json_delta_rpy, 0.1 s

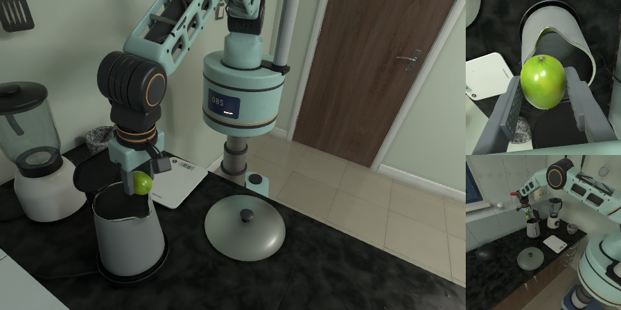R 725 146 269, 0 -12 -99, 100 -5 0, 42. Camera 991 485 662, -72 -36 -60, -50 86 8

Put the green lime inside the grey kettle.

{"arm": {"position": {"x": 2.1, "y": -5.8, "z": -2.3}, "rotation": {"roll": -0.1, "pitch": 0.0, "yaw": 0.3}, "grip": 0.36}}
